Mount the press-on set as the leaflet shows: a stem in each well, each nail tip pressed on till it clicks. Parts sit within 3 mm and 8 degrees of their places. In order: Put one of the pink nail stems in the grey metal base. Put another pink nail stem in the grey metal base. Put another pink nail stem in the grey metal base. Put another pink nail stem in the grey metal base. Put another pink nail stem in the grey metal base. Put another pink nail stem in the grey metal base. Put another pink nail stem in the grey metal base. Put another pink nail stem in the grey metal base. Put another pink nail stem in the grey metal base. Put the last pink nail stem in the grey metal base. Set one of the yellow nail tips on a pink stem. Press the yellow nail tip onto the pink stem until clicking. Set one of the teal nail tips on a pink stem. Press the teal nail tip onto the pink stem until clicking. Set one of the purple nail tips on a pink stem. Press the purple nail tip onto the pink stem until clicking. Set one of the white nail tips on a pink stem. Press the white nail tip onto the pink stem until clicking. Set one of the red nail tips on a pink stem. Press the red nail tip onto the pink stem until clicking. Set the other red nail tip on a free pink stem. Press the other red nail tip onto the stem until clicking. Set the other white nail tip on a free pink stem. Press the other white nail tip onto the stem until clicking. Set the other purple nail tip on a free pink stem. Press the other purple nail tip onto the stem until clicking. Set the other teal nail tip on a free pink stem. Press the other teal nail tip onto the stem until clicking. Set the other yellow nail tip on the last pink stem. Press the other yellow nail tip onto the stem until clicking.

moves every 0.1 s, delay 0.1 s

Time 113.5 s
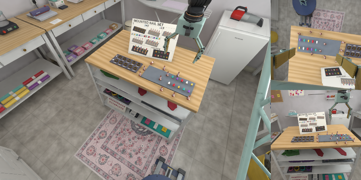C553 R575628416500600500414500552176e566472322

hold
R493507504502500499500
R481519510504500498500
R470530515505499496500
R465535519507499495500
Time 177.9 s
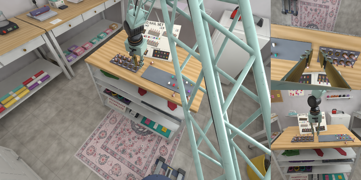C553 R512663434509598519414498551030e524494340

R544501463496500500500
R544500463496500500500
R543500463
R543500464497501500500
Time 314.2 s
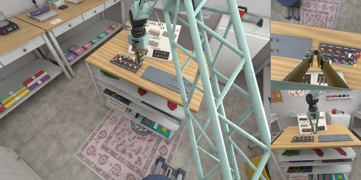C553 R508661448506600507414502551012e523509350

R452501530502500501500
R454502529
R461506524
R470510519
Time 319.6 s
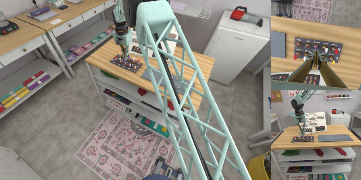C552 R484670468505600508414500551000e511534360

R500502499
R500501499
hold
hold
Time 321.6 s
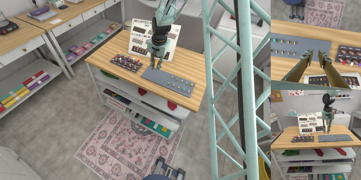C553 R547662425504599510414498551026e548489339

R547500470
R547500470
R546500470
R546500469
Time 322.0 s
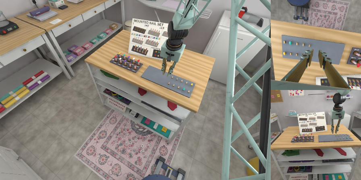C553 R564662414504599510414499551026e557485336

R546499470499500499500
R546501470
R545503470
R542508472
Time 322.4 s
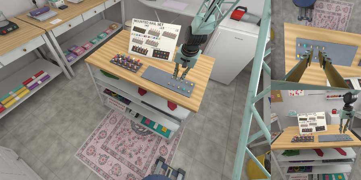C553 R583663402504599510414498551026e569480330

R531517479
R518525488
R508524495
R503517498
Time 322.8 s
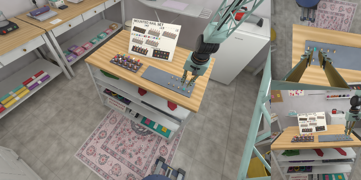C553 R594671394504599509414499551026e579483331

R500508500
R499503501
hold
hold
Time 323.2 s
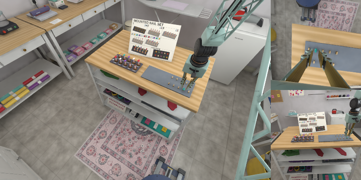C553 R594673394505599509414500551026e579484333

hold
R500506501
R500512501
R500517501
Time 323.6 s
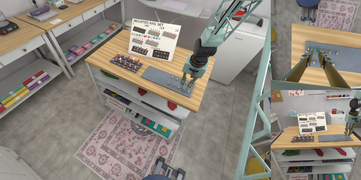C553 R594676394505599509414500551026e579486334

R500515500
R500511500
R500507500
R500504499
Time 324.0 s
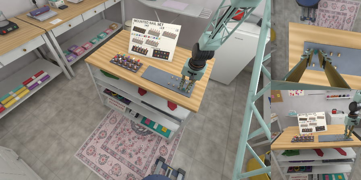C553 R594680394505599509414500551026e580489337

hold
R500500500
R500500500500500500474
R500500500
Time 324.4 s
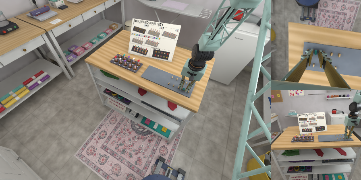C553 R594681394505599509414500551026e580490338

hold
hold
hold
hold
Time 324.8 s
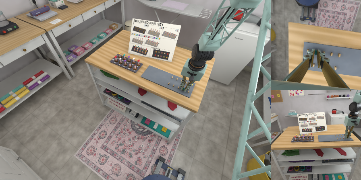C553 R594681394505599509414500551011e580490338

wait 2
R500483500
R498465502
R490453506
R479457513
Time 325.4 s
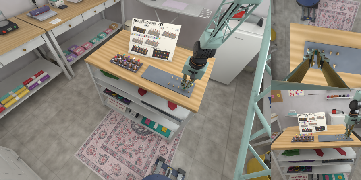C552 R594671395505599510414499551011e578482331

R466472522
R457486527
R452498531
R450500531
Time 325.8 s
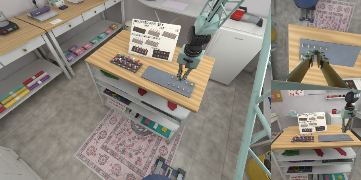C553 R580661403506599508414501551011e566480331

R450500531
R450501531
R451501530
R451500530
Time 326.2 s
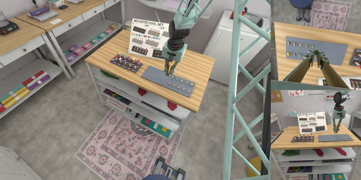C553 R562661415506599508414502551011e556484335

R451501531
R451502531
R451501530
R451500530
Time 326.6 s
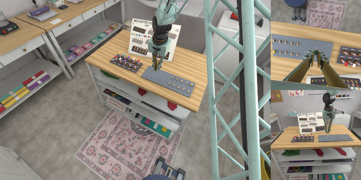C553 R539661429506600507414501551011e541493342

R451500531
R451501531
R451501531
R452501530502500501500
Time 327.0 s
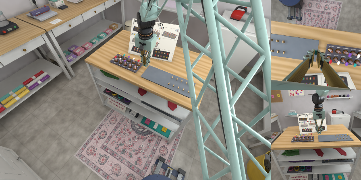C553 R521661440506600507414501551011e532500346

R453501530
R454502529
R460506525
R469510520502500501500
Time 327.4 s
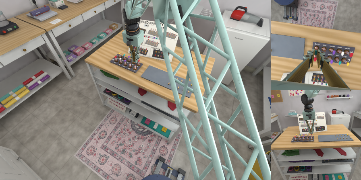C553 R499661453506600507414502551011e518514352

R483514512
R493514505
R500509500
R501503500
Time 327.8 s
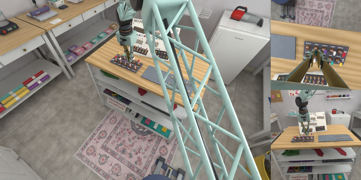C553 R493666458506599508414501552011e515520354

hold
hold
hold
R501506500
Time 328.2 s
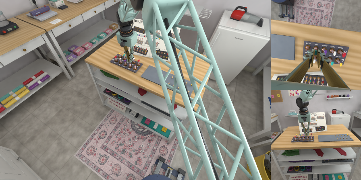C553 R493667458505599509414500552011e516519354

R501511500
R500513500
R500509500
R500505500
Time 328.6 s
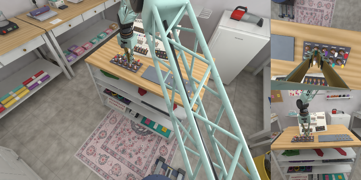C553 R493671458505599509414500552011e515522355

R500504500
hold
R500502500500500500515
hold
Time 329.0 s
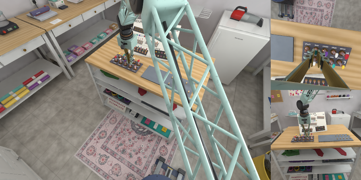C553 R493672458505599509414500552011e515522356

hold
hold
hold
hold
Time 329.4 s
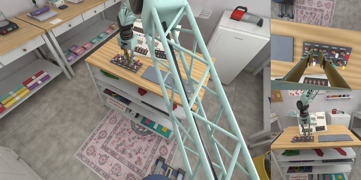C553 R493672458505599509414500552026e515522356

hold
R501494501
R502488504
R504487508
R506492510
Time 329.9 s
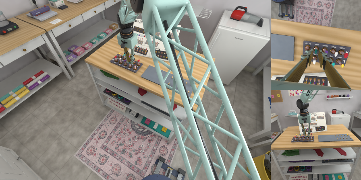C553 R494668459505599509414500552026e516521356

R504498507
hold
R500500500
R500501500500500500474
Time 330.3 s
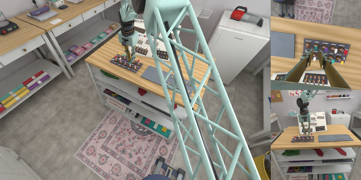C553 R495668461505599509414500552026e517522356

R500500500
hold
hold
hold
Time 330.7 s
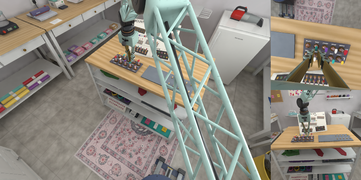C553 R495668461505599509414500551000e517522356

hold
hold
R500503500
R500506500
R500506500
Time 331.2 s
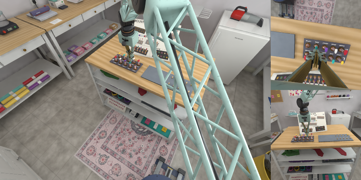C553 R495668461505599509414500551000e517523356

R500504500
hold
hold
hold
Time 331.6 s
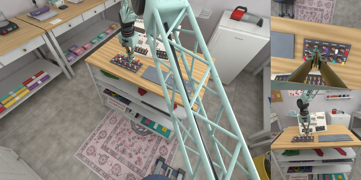C553 R495669461505599509414500551000e517523357

R500505500
R501507500
R501510500
R501511500
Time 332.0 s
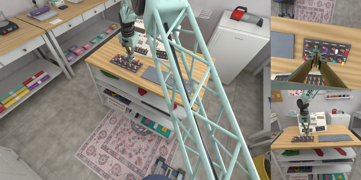C553 R495670462505600509414500551000e517524357

R500511500
hold
R501506499
R501502499
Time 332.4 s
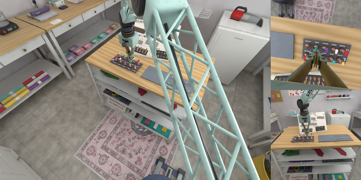C553 R495670461505600508414500552000e517524357

R500501499
R500501500
hold
hold
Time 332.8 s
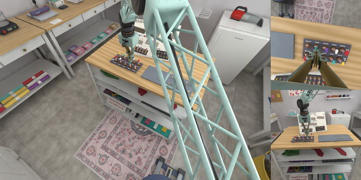C553 R495670461505599509414500551000e517523357

hold
R507487496500500500520
R517475492
R533475484501500500500
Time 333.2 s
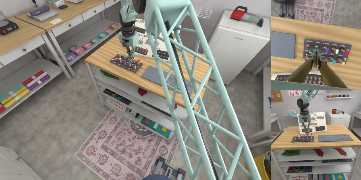C553 R497667460505599509414500551000e518522356

R546490478
R553500475500500499500
R554499475
R553499474500500499500
